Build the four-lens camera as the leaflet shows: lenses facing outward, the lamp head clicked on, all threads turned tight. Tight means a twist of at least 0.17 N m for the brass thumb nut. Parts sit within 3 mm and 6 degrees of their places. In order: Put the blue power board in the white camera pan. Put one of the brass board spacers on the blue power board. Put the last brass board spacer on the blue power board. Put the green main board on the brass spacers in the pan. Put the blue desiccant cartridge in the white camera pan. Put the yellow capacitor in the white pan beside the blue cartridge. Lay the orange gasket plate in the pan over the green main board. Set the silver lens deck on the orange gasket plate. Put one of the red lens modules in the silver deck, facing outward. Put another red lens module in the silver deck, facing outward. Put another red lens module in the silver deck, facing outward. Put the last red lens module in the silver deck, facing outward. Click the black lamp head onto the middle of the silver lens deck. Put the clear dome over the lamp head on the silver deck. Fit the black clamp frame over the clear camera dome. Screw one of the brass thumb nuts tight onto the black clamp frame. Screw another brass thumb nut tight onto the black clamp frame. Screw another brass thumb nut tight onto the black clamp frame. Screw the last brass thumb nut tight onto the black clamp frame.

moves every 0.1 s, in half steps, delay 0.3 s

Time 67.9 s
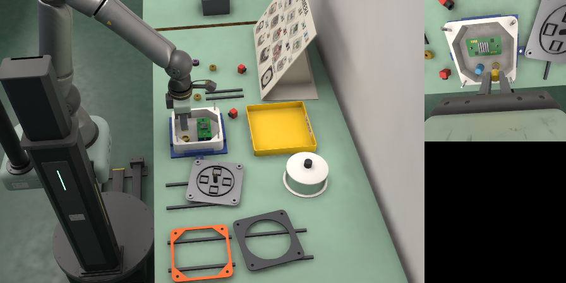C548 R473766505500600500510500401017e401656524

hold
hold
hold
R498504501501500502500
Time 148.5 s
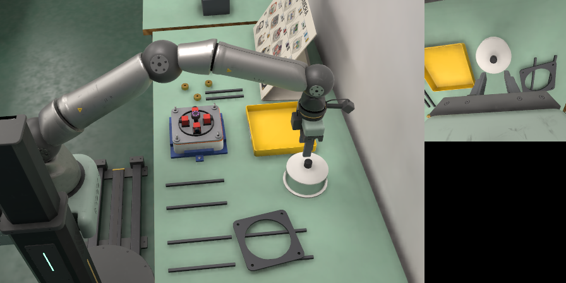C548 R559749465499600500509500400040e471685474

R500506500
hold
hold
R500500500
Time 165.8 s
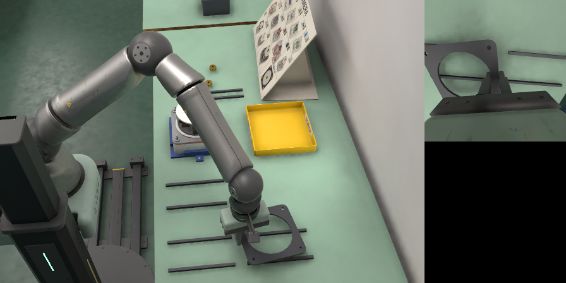C548 R514774412500600500404500473017e462669469

R496498501501498502500
R494494502500492503500
R490490503498486507500
R482486503496480511500
R477482502495474514500e496498521
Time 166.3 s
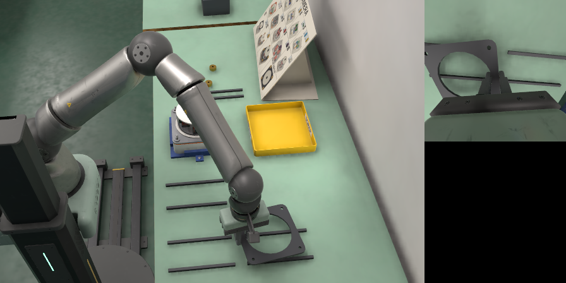C548 R514774412499600500404499472017e462669469

R474478502492470516500e494498525
R471476505490466517500
R467472503489462518500
R467472503484458519500
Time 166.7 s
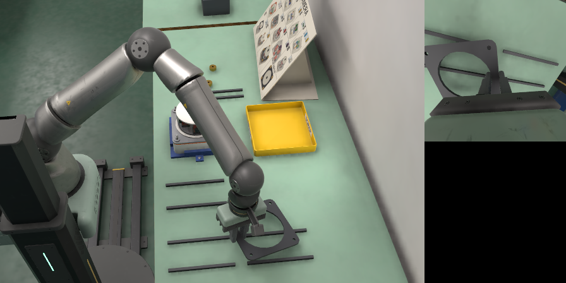C548 R510771412491599495411490456017e461668472

R467472503483456520500
R465472504482454519500
R466472501479454516500
R467474503478454514500
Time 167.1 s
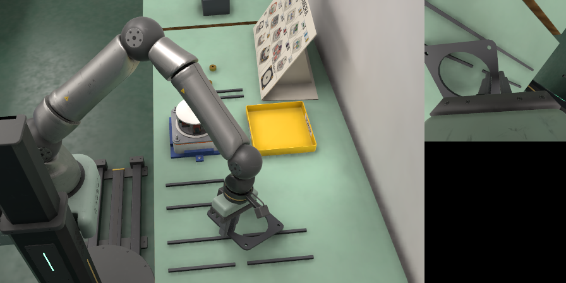C548 R502765413481596481430473434017e457666478

R468478501477454512500
R471482502476456511500
R474484502476458508500
R476486501479460506500
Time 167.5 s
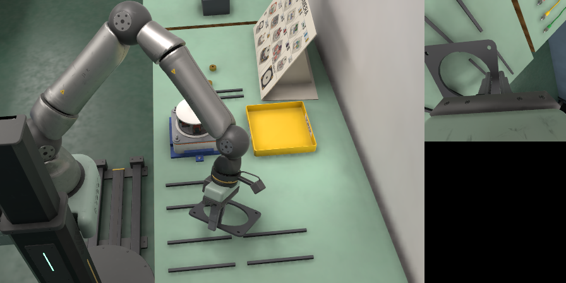C548 R495759413481589459461454420017e450662489

R477488502481464504500
R482492503481468502500
R485494504483472500500
R487496502487478500500
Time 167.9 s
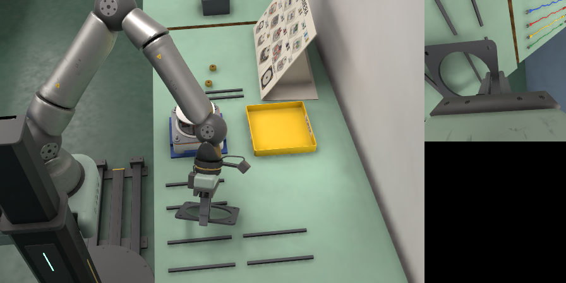C548 R489756413493579440490439421017e440659500

R491498502492484499500
R496500501496492501500
R497500500498498501500
hold
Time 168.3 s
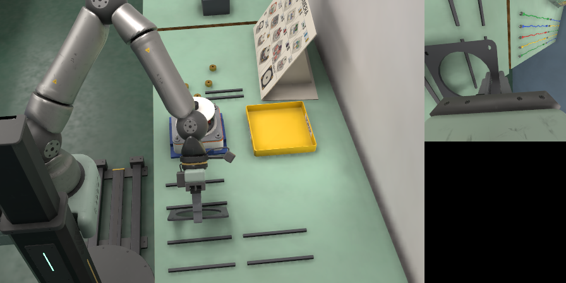C548 R486755414505572431505430428017e433660508

hold
R500504507
R499508516
R498508517
R498506511502500499500
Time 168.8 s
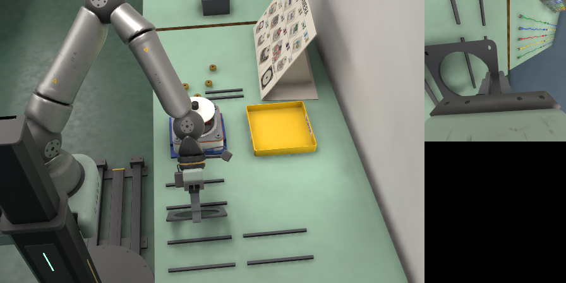C548 R485755414507571430507429430017e432661510

R499502508510500500500
R500500507518500501500
R499500506527500502509
R499498506531500504500
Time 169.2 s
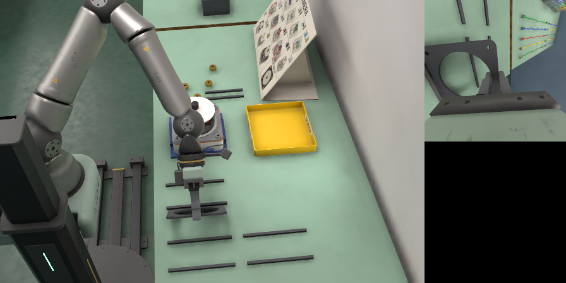C548 R485756417507572431507430429017e431660510

R500496507532500503509
R500496507532500503500
R499496508531500501500
R499496508528500501500
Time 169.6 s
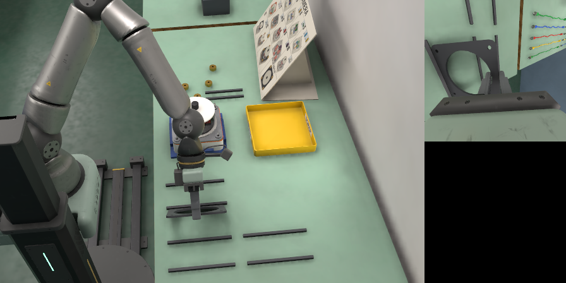C548 R485756418505583444508444418018e429650497

R498496507521500502500
R500496503514500502500
R501498502
hold
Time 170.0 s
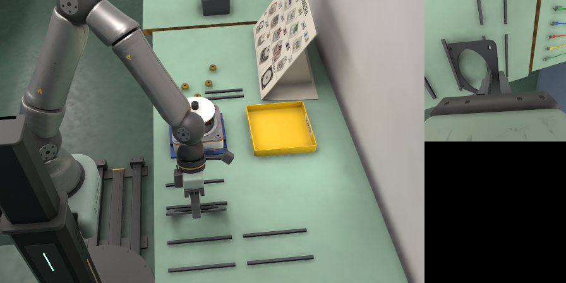C548 R485755420504594465509465407017e426641479

R500500500500500500497
R500500500500500500509
hold
hold
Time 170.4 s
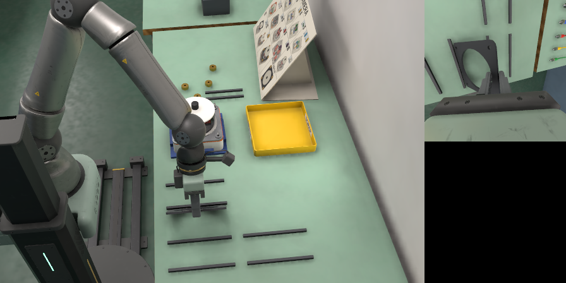C548 R485755420503596471509471405016e425639475

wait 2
R499494508503500500500
R498488517508500501500
R497486520510500500500
R499488518508500501500
R498488521508500501497
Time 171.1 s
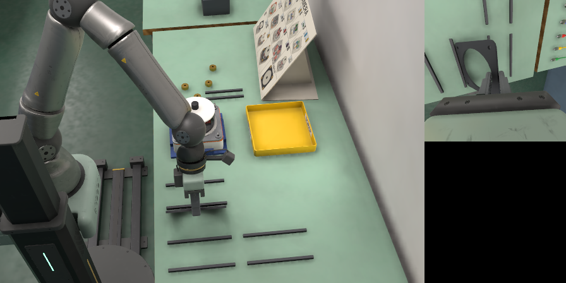C548 R485754422503596472509472404016e425639475

R498488521508500501500
R498490521508500501500
R498490521508500501500
R498490521510500500500
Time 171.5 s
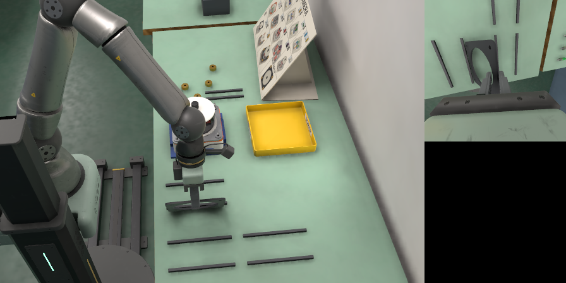C548 R484751426502598479509479403014e421637472

R498492521510500500497
R500492523508500501500
R498492524508500501500
R498494524507500500497
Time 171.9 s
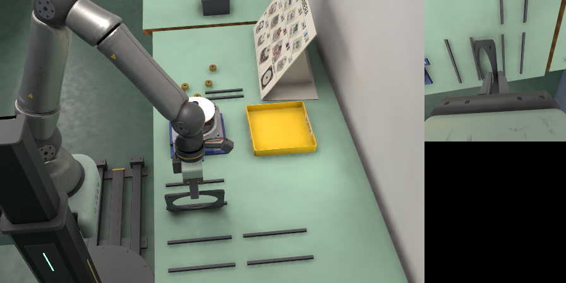C548 R484749431502599486509486401010e418635470

R497496522508500501500
R497498522508500501500
R498498521508500501500
R498498524508500501500
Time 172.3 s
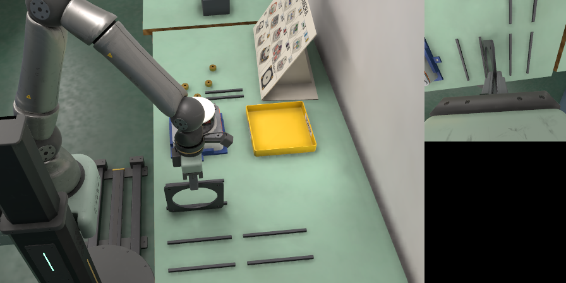C548 R483747436501600492510492401007e416634468

R498500521507500500496
R498500514
hold
R501500502500500500509
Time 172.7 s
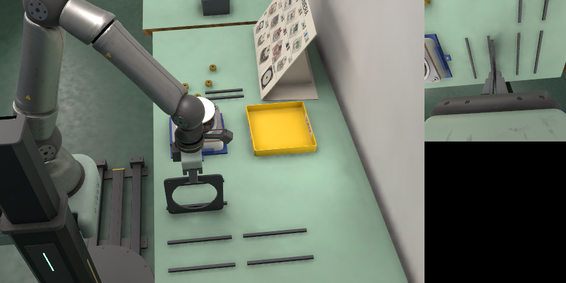C548 R483747441500600499509499400005e415634467

hold
hold
R500500500502500499509
hold
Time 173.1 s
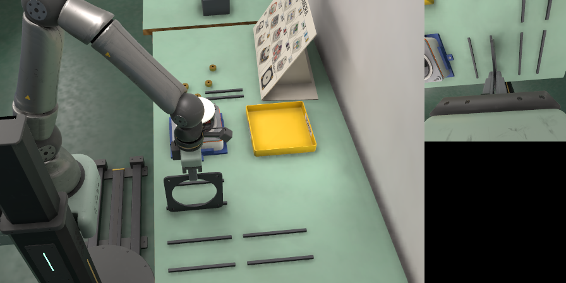C548 R483747442500600500510499400004e414634467

R500500500500500500509
hold
hold
R500500500500500500490
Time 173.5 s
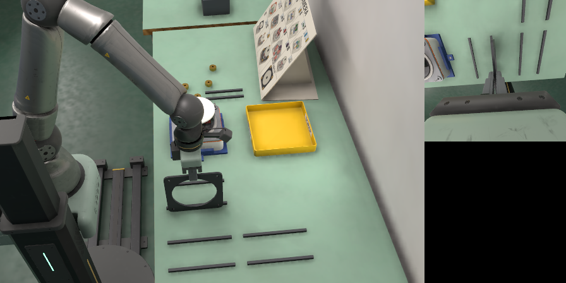C548 R483747442501600500510500400005e414634467

R500496500
R500478500
R501458502503500500500
R500440513516500501500
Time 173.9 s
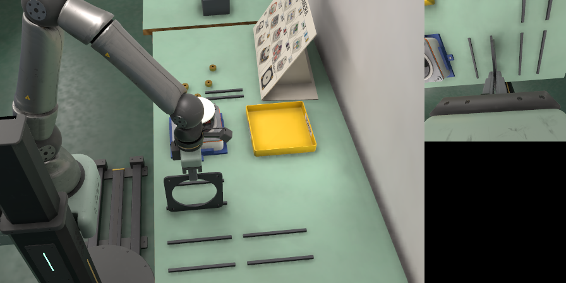C548 R483747442500600500510500400004e414634467

R499430528528500504500
R501434547536498505500
R503448563541498504500
R503460570542500503500
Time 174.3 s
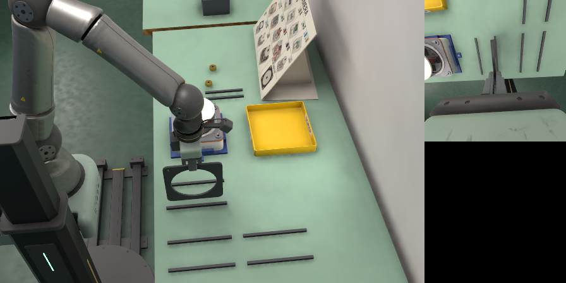C548 R483736444500600508509508401004e409632464

R500470570542502503500
R500478570544500505500
R500484570544500505500
R502488569542500503500
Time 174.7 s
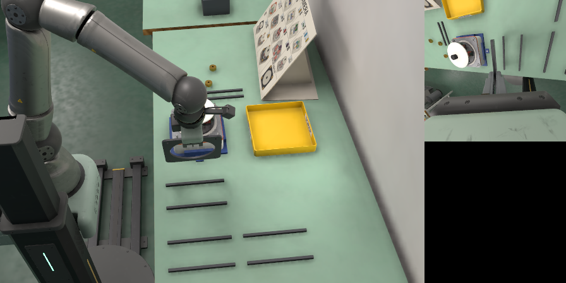C548 R483725458496593537509537408004e407631461

R502492566544500502500
R503498563544500505500
R503506563544500505500
R502518559542500503500
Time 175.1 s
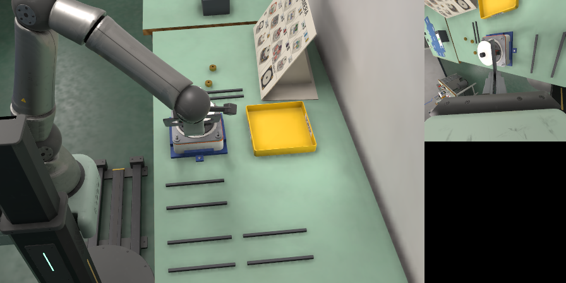C548 R483722474494576565508566425004e412632462

R500528553542500503500
R501538544544500505500
R499548536544500505500
R501558527541500504500
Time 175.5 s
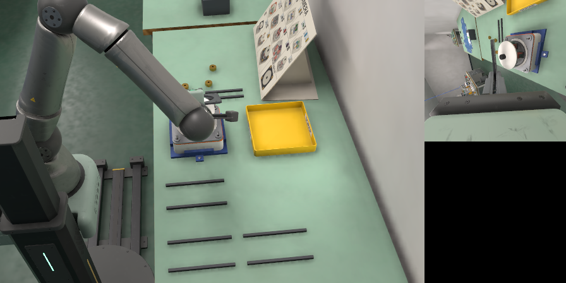C548 R483724487491550586506587450004e422636465

R499566518538500504500
R500564510530500503500e584570469
R501558504521500502500e561556449
R500544500511500502500e538538454
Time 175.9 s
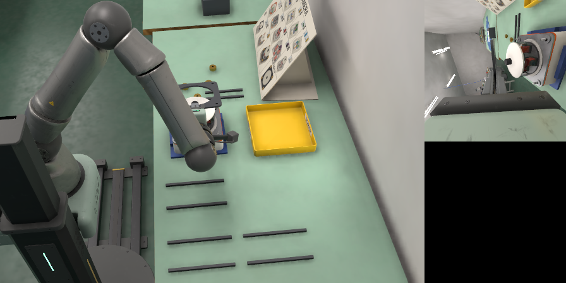C548 R483735494490520598502598480004e442648467

R500532500e519520466
R499516498e507508480
R499506498
hold
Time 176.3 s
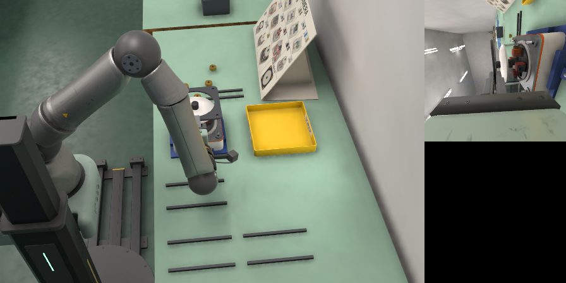C548 R483747495490506599501600494004e457661459

hold
hold
R501504502502502499500
R502510503502504499500
R502512503
